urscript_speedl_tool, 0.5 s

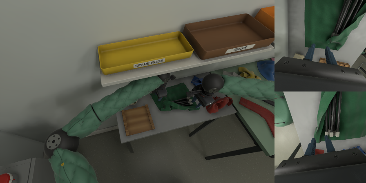R 327 692 338, 0 100 0, -38 0 93, 30. L 111 694 393, 5 100 1, 28 0 -96, 34. Base. Camera 748, -2 85 52, 100 3 0

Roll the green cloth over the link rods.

speedl(in_tool([-0.021, -0.011, 0.011, 0.00, 0.00, 0.06]), a=5) # right
rq_move(185) # right
speedl(in_tool([0.000, 0.000, 0.000, 0.00, 0.00, 0.00]), a=5) # left
rq_move(175) # left
set_base([0.000, 0.000, 0.000])
